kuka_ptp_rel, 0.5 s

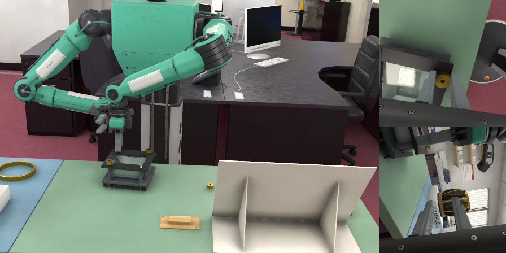R joints 11 48 -99 130 -85 -95 9, 301 -172 125, 100 0 0, 0 0 100, 30. L joints 91 5 -118 106 -97 63 -163, 420 -61 100, 0 0 -100, -100 -8 0, 23. Torso joints 780. Base. Camera 2004 375 805, -93 -11 -35, -13 99 4

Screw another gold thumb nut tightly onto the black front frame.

R: PTP_REL {A1 -0.01, A2 0.12, A3 -0.02, A4 -0.01, A5 -0.04, A6 0.00, A7 0.18}
L: PTP_REL {A1 -2.88, A2 1.19, A3 2.98, A4 -0.32, A5 -1.63, A6 3.54, A7 56.02}
L: GRIP(38.2)
